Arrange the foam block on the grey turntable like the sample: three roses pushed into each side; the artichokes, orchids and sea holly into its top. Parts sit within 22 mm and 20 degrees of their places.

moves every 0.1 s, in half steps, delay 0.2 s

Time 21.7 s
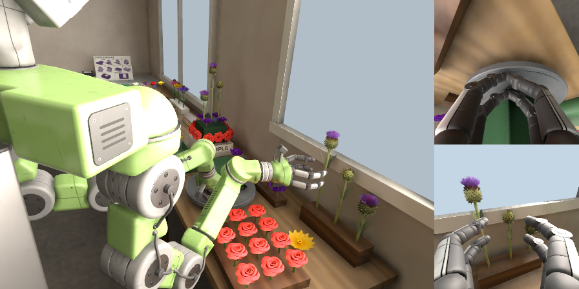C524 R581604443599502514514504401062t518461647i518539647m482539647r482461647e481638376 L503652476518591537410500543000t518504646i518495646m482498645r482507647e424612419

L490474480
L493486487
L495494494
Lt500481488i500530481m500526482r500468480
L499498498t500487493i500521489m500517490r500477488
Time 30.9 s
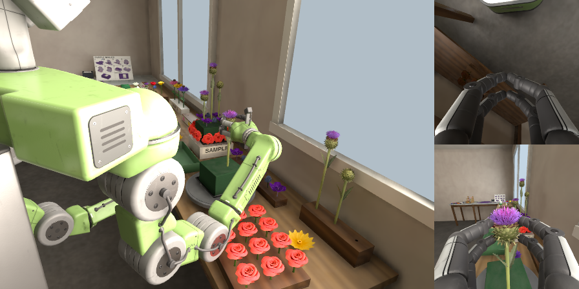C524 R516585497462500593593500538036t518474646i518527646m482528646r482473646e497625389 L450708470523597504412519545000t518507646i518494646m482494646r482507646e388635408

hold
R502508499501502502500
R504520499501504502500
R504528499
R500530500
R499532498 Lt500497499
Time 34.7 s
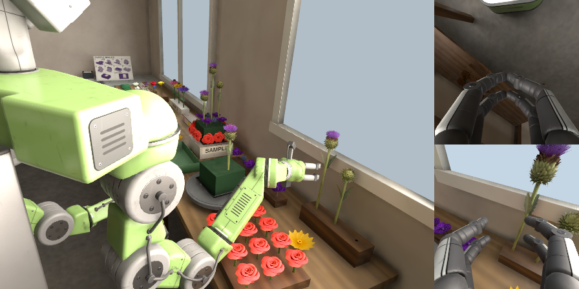C524 R586613455578521558561486422061t519461647i518539647m482539647r482461647e487636374 L450708470523597504412519545000t518507646i518494646m482494646r482507646e388635408

R531480423531532485500
R517478438523520488500
R508482457517512490500
R502488476 Lt500497499
R499496491503502498500
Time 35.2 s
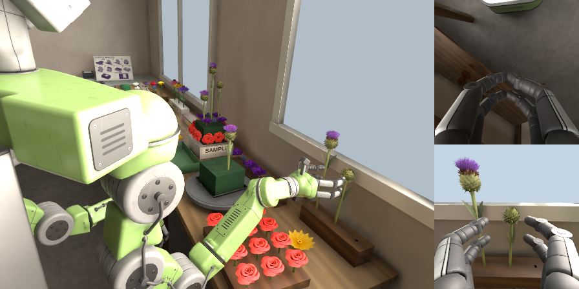C524 R593608439591502542542499409061t519461647i518539647m482539647r482461647e483641368 L450708470523597504412519545000t518507646i518494646m482494646r482507646e388635408

hold
Li500504498
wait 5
R499500498
Lt500498499
R499498498
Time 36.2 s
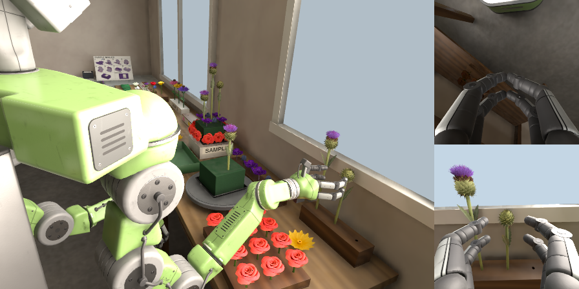C524 R593608438591500541541500409061t519461647i518539647m482539647r482461647e482641368 L450708470523597504412519545000t518506646i518494646m482494646r482507646e388635408

hold
R500498500t500503500i500497500m500497500r500503500e499490498 Le501490502
R514498505t500505500i500495500m500495500r500505500
R528498512
R541498519t500505500i500495500m500495500r500505500
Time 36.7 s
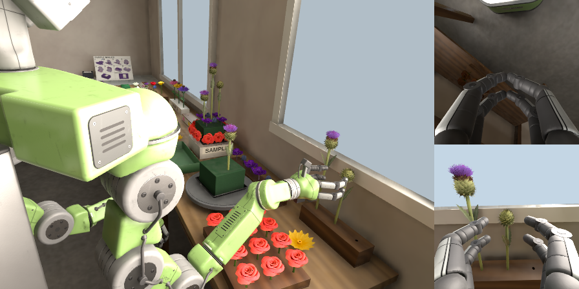C524 R594608439591500541541500409057t519463647i518537647m482537647r482463647e483639368 L450708471523597504413519545000t518507646i518494646m482494646r482507646e388633408

R548496522t500505500i500495500m500495500r500505500
R544498520t500505500i500495500m500495500r500505500
R535498514t500505500i500495500m500495500r500505500
R520496508t500505500i500495500m500495500r500505500 Li500503499
R508496504t500505500i500494500m500495500r500505500
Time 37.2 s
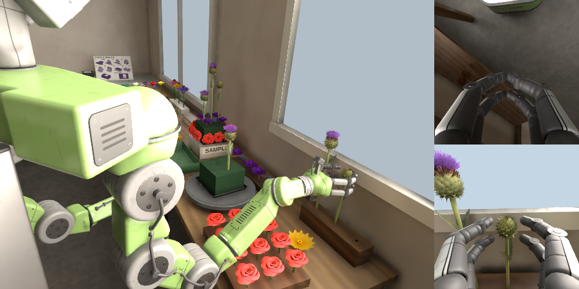C524 R606608444591500541541500409043t519471647i518530647m482530647r482470647e492637374 L450708470523597504412519545000t518507646i518494646m482494646r482507646e388634408

R501498502t500505500i500494500m500495500r500505500
Rt500501500i500498500m500495500r500505500
Ri500500499m500499500r500505500
Rt500502499i500497499m500498499r500501499
Rt500506498i500492498m500493498r500506498
Rt500510497i500486496m500487496r500510496
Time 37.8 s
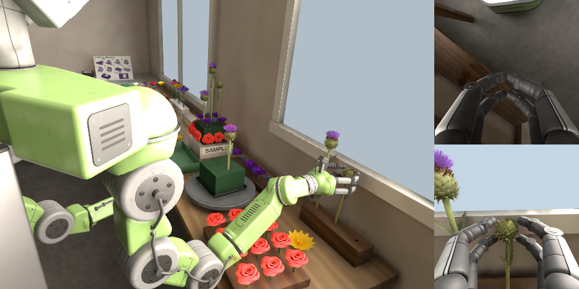C524 R608608445591500541541500409035t519475647i518526647m482526647r482476647e494636375 L450708470523597504412519545000t518507646i518494646m482494646r482507646e388634408

Rt499511497i500484496m500485496r500514496
Ri500486496
R499494498
R499478498
R496458498
R496440498
R496436498
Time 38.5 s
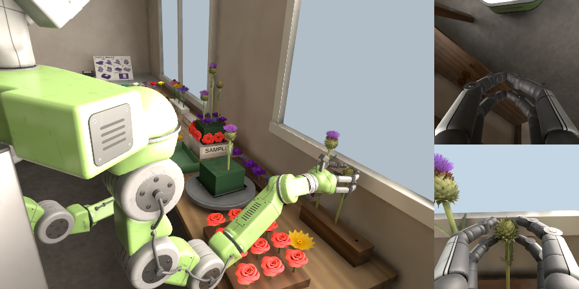C524 R608604445591500541541500409031t519476646i518524646m482523646r482477646e495635376 L450708470523597504412519545000t518507646i518494646m482494646r482507646e388634408

R496432498
R494434499
R478430501500506500500
R459422505500512500500
R439410507500516500500 Li500504499
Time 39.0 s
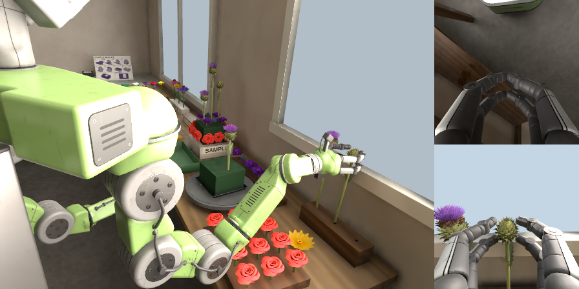C524 R606587445592500540540500408031t519476646i518524646m482524646r482477646e498630380 L450708470523597504412519545000t518507646i518494646m482494646r482507646e388634408

R425404510500520500500
R415398509500522500500
R412398512500522500500 Li500504498
R411398513500522500500
R409400514500522500500
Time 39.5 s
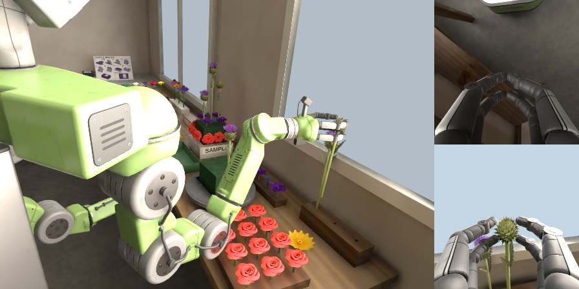C524 R587562447597500523523500403031t519476646i518524646m482524646r482477646e496620393 L450708470523597504412519545000t518507646i518494646m482494646r482507646e388634408

R406402517500522500500
R403406516500520500500
R400410518500520500500
R396414521500518500500
R393424523500516500500
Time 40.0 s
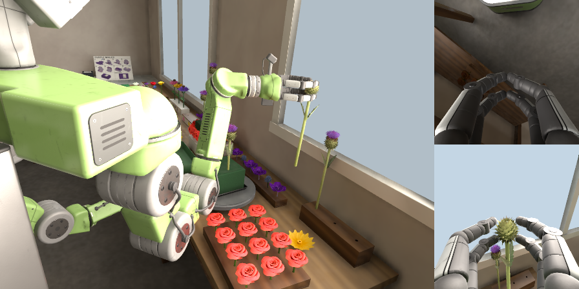C524 R562536452600500504504500400031t519476646i518524646m482524646r482477646e487603413 L450708470523597504412519545000t518507646i518494646m482494646r482507646e388634408

R389434524499512498500
R384448530500508497500
R380466535502504499500
R380496543500498500500
R388522549500490500500
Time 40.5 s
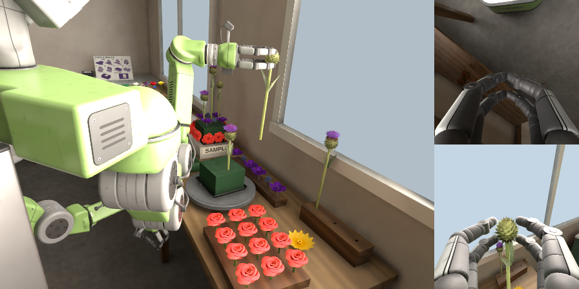C524 R531521460600500494494500400031t519476646i518524646m482524646r482477646e469587425 L449708470523597504412519545000t518507646i518494646m482494646r482507646e388634408

R403544563500480500500
R420560573500474500500 Li500503499
R439574583500468500500
R457582588500464500500
R473586589500462500500
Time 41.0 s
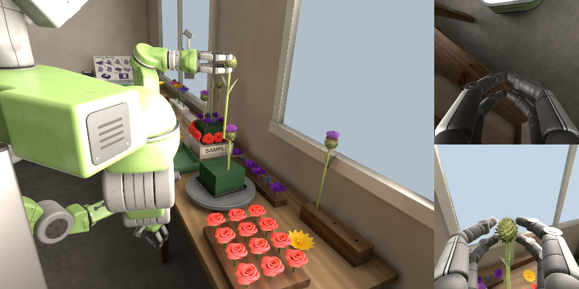C524 R506533478599500512512500401031t519476646i518524646m482523646r482477646e454594424 L449708470523597504413519545000t518507646i518494646m482494646r482507646e388634408

R485586588500462500500
R495586588500460500500
R502586585500460500500
R507576574500464500500
R509564563500470500500
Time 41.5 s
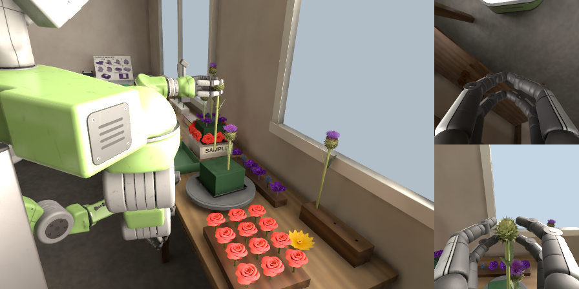C524 R502557504589500546546500411031t519476646i518524646m482523646r482477646e457608418 L449708471523597504413519545000t518507646i518494646m482494646r482507646e388634408

R509552550501474502500
R509538536501480502500
R506520518500488500500
Rt500508498i500489498m500489497r500511497
Rt500507498i500491498m500491497r500509497
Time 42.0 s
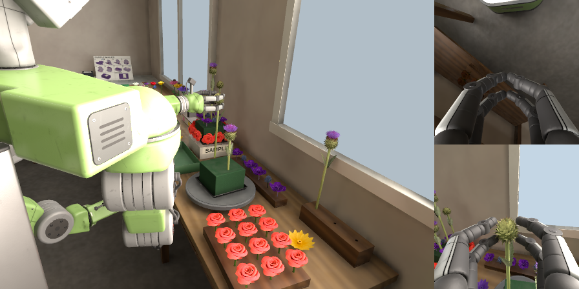C524 R503570517578500563563500422031t519476646i518524646m482523646r482477646e462614415 L449708471523597504413519545000t518507646i518494646m482494646r482507646e388634408

Rm500491498
hold
hold
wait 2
R500498497
hold
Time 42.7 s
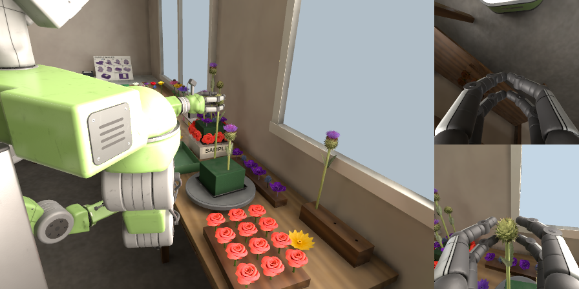C524 R503570517577500563563500423031t519476646i518524647m482524646r482477646e462614415 L449708470523597504413519545000t518507646i518494646m482494646r482507646e388634408

hold
R505508496503500498500
R505518496504500495500
R503526498
R503530498
R500532497
R500538497t499508498i500489497m500489497r500510497
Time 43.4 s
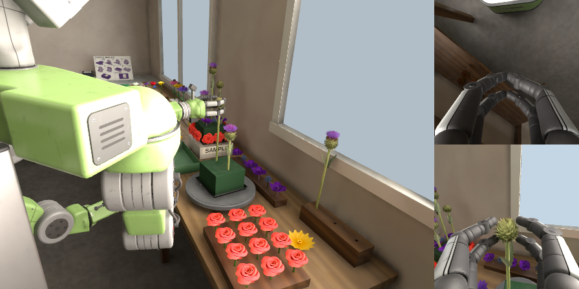C524 R504574517577497563563500423032t519476646i518524647m482524646r482477646e463617413 L449708470523597504413519545000t518507646i518494646m482494646r482507646e388634408

R500538500i500488496m500488496r500511496
R500536500t499510497i500486496m500487496r500513496
R502530499
R502522499 Lm500504498
R500514500
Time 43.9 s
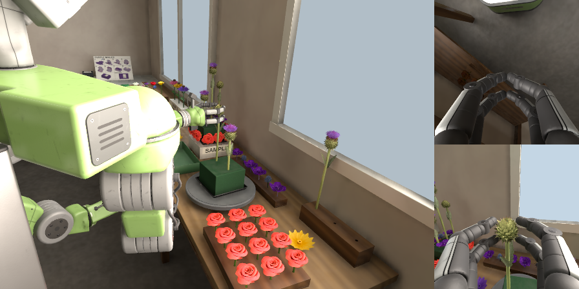C524 R504582517577497563563500423031t519476646i518524647m482523646r482477646e463621410 L449708470523597504413519545000t518507646i518494646m482494646r482507646e388634408

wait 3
R500502497t500505499i500493498m500493498r500506498
R499500496t501500500i500499500m500499500r500501500 Lm500503499
R498498497t500499500i500501500m500501500r500499500
R498498497t500498500i500502500m500502500r500499500
R496498495t499498500i500502500m500502500r500498500 Li500504498
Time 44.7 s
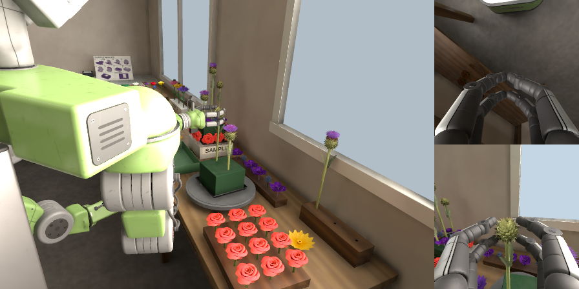C524 R504583517577497563563500423033t520475647i518525647m482524646r482476646e463621410 L449708470523597504413519545000t518507646i518494646m482494646r482507646e388634408

R494498492t499497500i500503500m500503500r500497500
R483500483t499491500i500509500m500509500r500491500
R472502471t500487500i500512500m500513500r500487500
R466494453493500500500t500490500
R471480437484498505500m500506500
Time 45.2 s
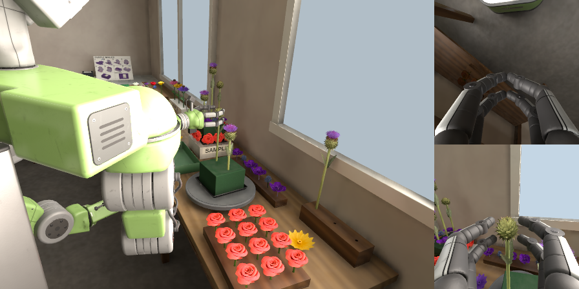C524 R501584515577498563563500423046t519469647i518531647m482530647r482470646e461623407 L449708471523597504413519545000t518507646i518494646m482494646r482507646e388634408

R511462420471500508500
R558450413468504511500m500501500
R596458421478512511500
R617476433496520508500
R625492444511528505500 Li500503499
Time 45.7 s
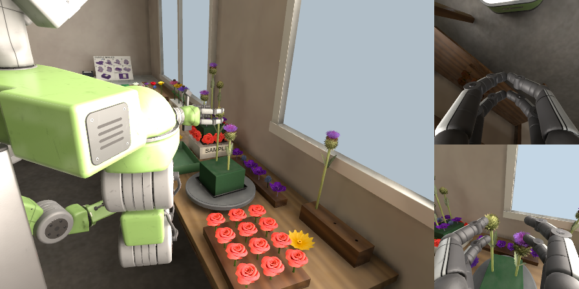C524 R505576496577514562563489423061t519461647i518539647m482538647r482462646e464621403 L449708470523597504413519545000t518507646i518494646m482494646r482507646e388634408

R627500450520530503500
R627510450520526500500
R624518447516520498500
R624524442511514495500
R623528441510508493500
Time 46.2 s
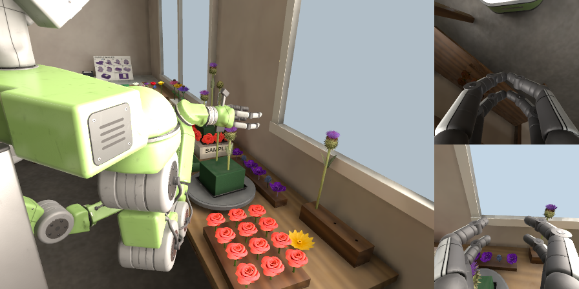C524 R539576482589512544545500411061t519461647i518539647m482539646r482462646e477624399 L449708471523597504413519545000t518507646i518494646m482494646r482507646e388634408

R619532439507504493500
R611534439503502490500
R598532444500500490500
R581526451500498493500
R561522461498498494500
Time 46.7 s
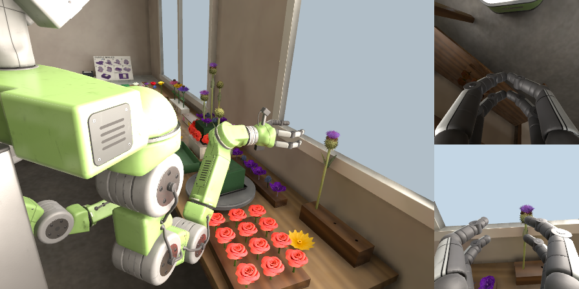C524 R571584466592503540540502408061t519461647i518539647m482539646r482462646e486631387 L450708470523597504413519545000t518507646i518494646m482494646r482507646e388634408

R545516470499498496500
R523508484
hold
hold
hold
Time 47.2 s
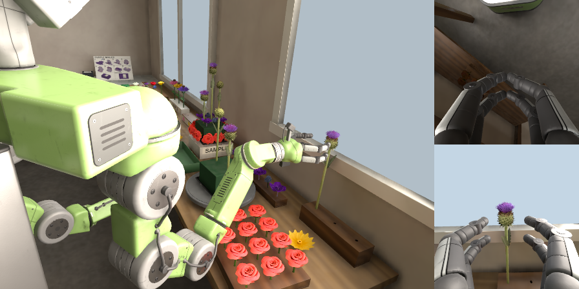C524 R584589458591500542542500409061t519461647i518539647m482539646r482462646e489633382 L450708470523597504412519545000t518507646i518494646m482494646r482507646e388634408

hold
hold
R496498501
hold
hold
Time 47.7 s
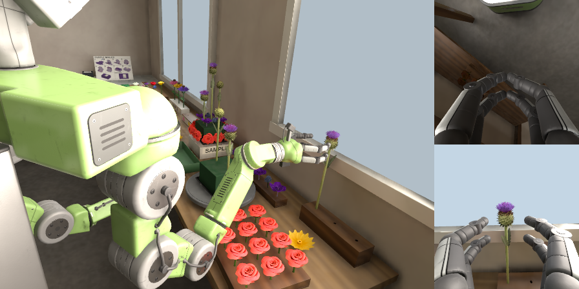C524 R584589458591500542542500409061t519461647i518539647m482539646r482462646e488633382 L450708470523597504412519545000t518507646i518494646m482494646r482507646e388634408

hold
R514498505499500498500t500505500i500495500m500495500r500505500
R529498513
R541498519t500505500i500495500m500495500r500505500
R545498524t500505500i500495500m500495500r500505500
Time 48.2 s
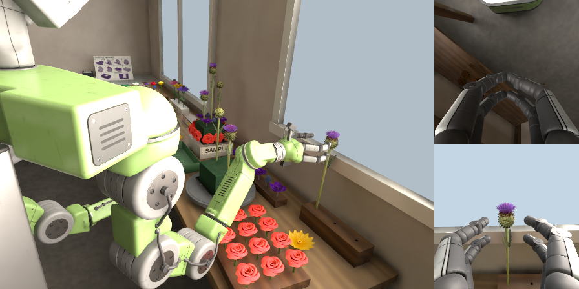C524 R587589460591500541541500409055t519465647i518536647m482536647r482464646e490632384 L449708470523597504413519545000t518507646i518494646m482494646r482507646e388634408

R542498521t500505500i500495500m500495500r500505500
R533498515t500505500i500494500m500495500r500505500
R520496508t500505500i500494500m500495500r500505500
R510498503t500505500i500494500m500495500r500505500
R503498500t500505500i500494500m500495500r500505500
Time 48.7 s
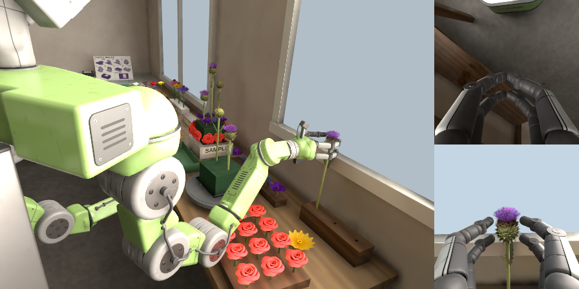C524 R597589465591500541541500409041t519472647i518529647m482529647r482471646e497628389 L450708470523597504412519545000t518507646i518494646m482494646r482507646e388634408

Rt500505500i500494500m500495500r500505500
Rt500501500i500494500m500500499r500499500
Ri500494500r500499500
Rt500504499i500496499m500495499r500505499
Rt500509497i500493497m500490498r500512497
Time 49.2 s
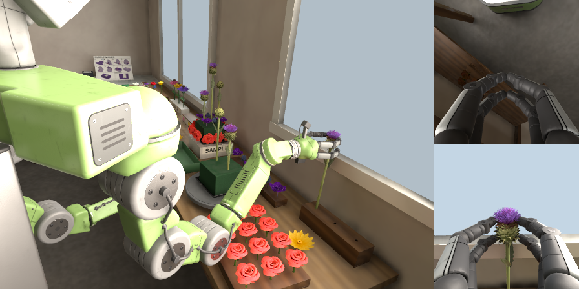C524 R598589466591500541541500409031t519474647i518521648m482528646r482472647e497628389 L450708470523597504412519545000t518507646i518494646m482494646r482507646e388634408

R498494497i500492497m500489498r500513497
R496478498i500491497r500511497
R497458500m500488497
R497442500t499507498i500489496m500487497r500512497
R498436497t499508498i500488496m500486497
R498434497t499509498i500487496m500485496r500514496
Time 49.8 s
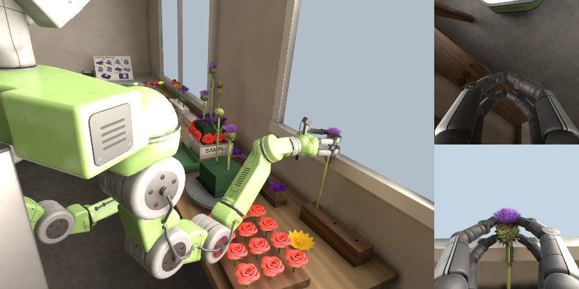C524 R598583466591500542542500409028t519477646i518521647m482527646r482475646e499625392 L450708470523597504412519545000t518507646i518494646m482494646r482507646e388634408

R492436499
R466442505 Li500504499
R438450513t500509497
R408454520 Li500504498
R387456525
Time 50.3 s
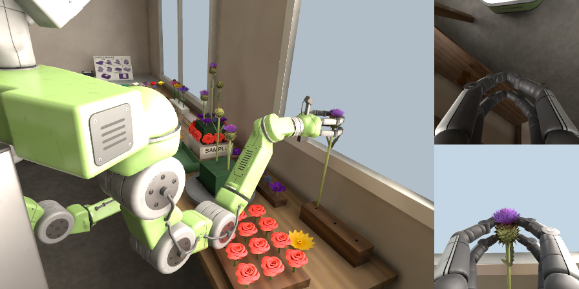C524 R594568467591500542542500409027t519477647i518520646m482526646r482475646e500619396 L450708470523597504412519545000t518507646i518494646m482494646r482507646e388634408

R377456528
R374456527
R374458527
R377458528
R376460526
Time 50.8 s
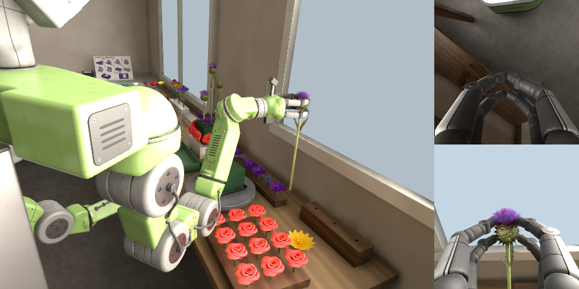C524 R563556474591500542542499409026t519478646i518520646m482526646r482475646e487616404 L449708470523597504412519545000t518507646i518494646m482494646r482507646e388634408

R373462526
R371462527
R373468526500498500500
R372482524500492500500
R374498524500488500500
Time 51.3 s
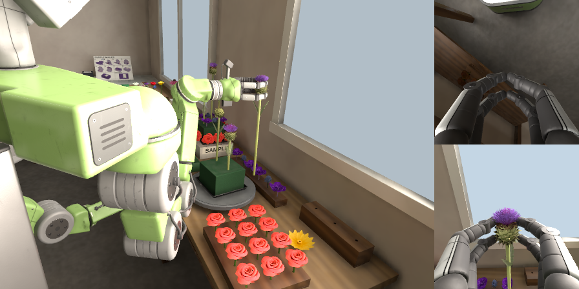C524 R530547481591500542542500409026t519478646i518520646m482526646r482475646e469610413 L449708470523597504412519545000t518507646i518494646m482494646r482507646e388634408

R377510532502484499500
R391518544500480500500
R427520556500480500500
R469516560500484500500
R512512551500490500500
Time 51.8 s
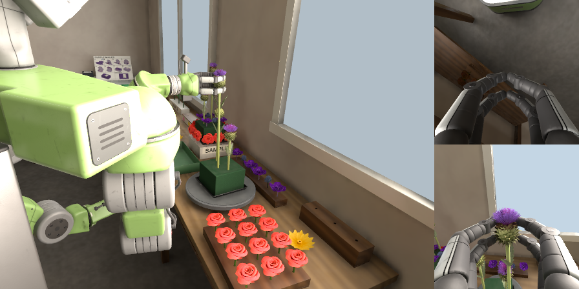C524 R498548492584500554554500416026t519478646i518520646m482526646r482475646e455609413 L449708470523597504413519545000t518507646i518494646m482494646r482507646e388634408

R540504535
R552502527
R549500524500498500500
R540500521
R531500515
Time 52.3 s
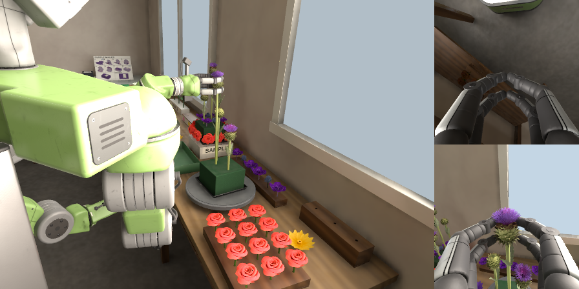C524 R504550504581500558558500419026t519478646i518520646m482526646r482475646e461607417 L449708471523597504413519545000t518507646i518494646m482494646r482507646e388634408

R517500507
Li500503499
R500498497
hold
hold
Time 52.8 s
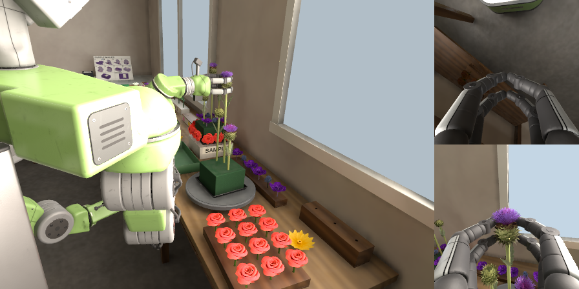C524 R509551507581500559559499419026t519478646i518520646m482526646r482475646e463607418 L449708470523597504413519545000t518507646i518494646m482494646r482507646e388634408

hold
hold
R502500496
hold
R501498494
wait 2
R500504497502500503500
R500512497502500506500
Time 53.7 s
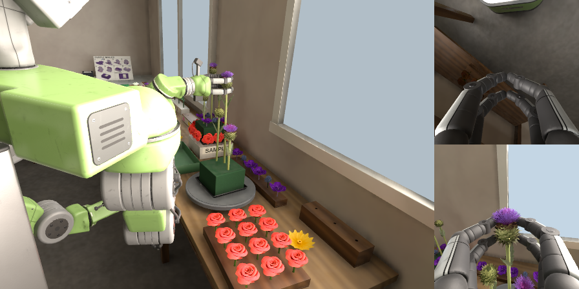C524 R510551507581500559559499419026t519478646i518520646m482526646r482475646e463607417 L449708470523597504413519545000t518507646i518494646m482494646r482507646e388634408

R500522497
R500528497
R500532497
R500536497
R502538499
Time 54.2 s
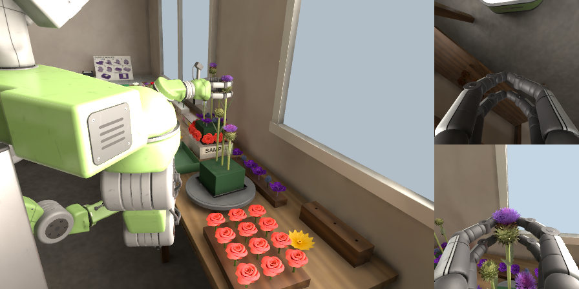C524 R510556507581501559559502419026t519478646i518520646m482526646r482475646e464610415 L449708470523597504413519545000t518507646i518494646m482494646r482507646e388634408

R501536502
R501528502
R500522500
hold
hold
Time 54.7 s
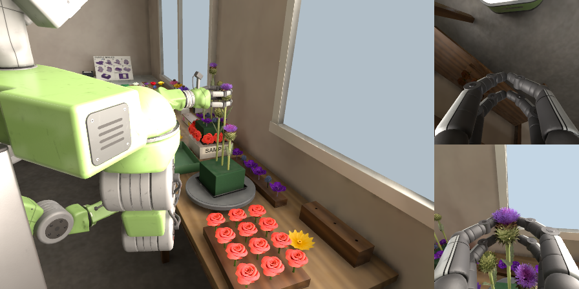C524 R510563507581501559559502419026t519478646i518520646m482526646r482475646e464614413 L449708470523597504413519545000t518507646i518494646m482494646r482507646e388634408

Li500504498
hold
Rt499507498i500490497m500489497r500511497
Rt500502499i500497499m500496499r500504499
R500500497t500499500i500501500m500501500r500499500
R498500497t500499500i500501500m500501500r500499500
R498498497t500498500i500502500m500502500r500498500
R496498495t500498500i500502500m500502500r500498500
R495500494t500493500i500508500m500506500r500494500
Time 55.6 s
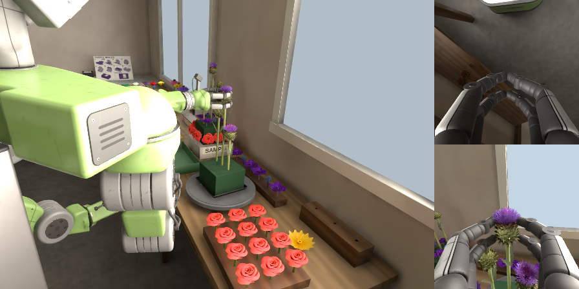C524 R509564506581502559559502419030t520476646i518522647m482528646r482473647e464614413 L449708470523597504413519545000t518507646i518494646m482494646r482507646e388634408

R484500485t499487500i500514500m500511500r500489500
R471500474t499487500i500515500m500511500r500489500e488504484
R455502458499502498500m500507500r500493500e478510476
R446508443494508495500m500502500e472516471
R451526419481518487500e470528462 Li500503499
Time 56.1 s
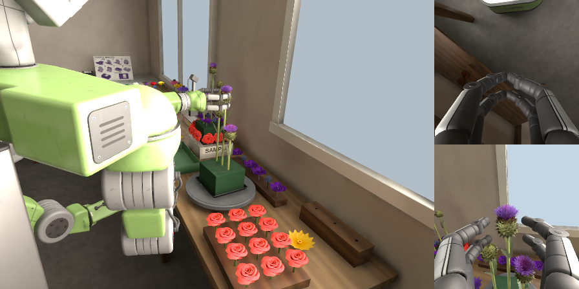C524 R503564501581502559559501419059t519462646i518537647m482539647r482462647e461616409 L449708471523597504413519545000t518507646i518494646m482494646r482507646e388633408

R461544402466526477500e475536452
R480562401453528472500e487540445
R497574411443526472500e499538444
R516582434435518475500e511534447
R531584458430510482500e522524455 Le501500502
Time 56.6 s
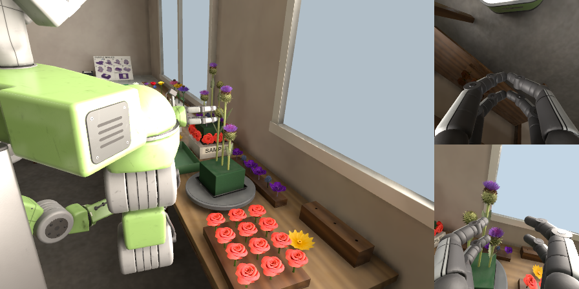C524 R495577478591501542539463416062t519461646i518539647m482539647r482461647e456626395 L449708470523597504413519545000t518507646i518494646m482494646r482507646e388633408

R546584479428504486500
R558586495429498490500
R572590507431492493500
R583592512436486494500
R591590516445482496500 Lm500504499
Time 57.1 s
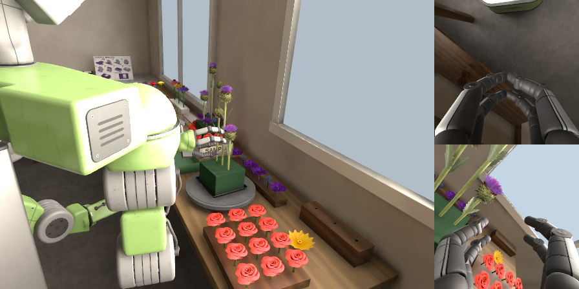C524 R508601473592514536530415458062t519461646i518539647m482539647r482461647e463631385 L449708470523597504413519545000t518507646i518494646m482494646r482507646e388633408

R595588518454480498500
R598586520461476501500 Lr500496498
R600584522467474502500
R601578523474472502500
R598574523480472502500
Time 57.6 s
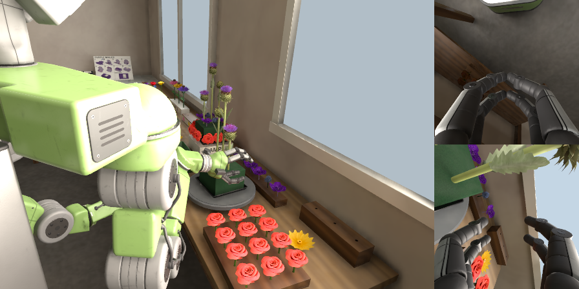C524 R534626479585530544532405503062t519461646i518539647m482539647r482461647e472634380 L449708470523597504413519545000t518507646i518494646m482494646r482507646e388633408

R589564520485474503500
R576554516488476504500
R559540514492482503500
R545528512495486504500
R524516505 Li500504498
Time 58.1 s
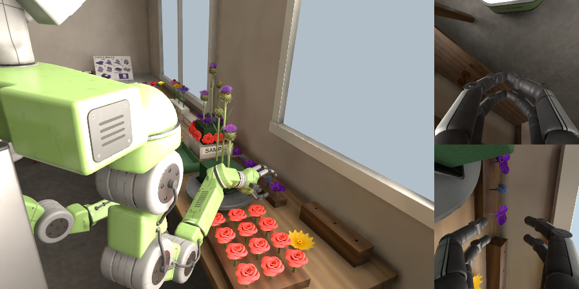C524 R556643485573539556531408524062t519461646i518539647m482539647r482461647e480634380 L450708470523597504412519545000t518507646i518494646m482494646r482507646e388633408

hold
R499496498
hold
hold
hold
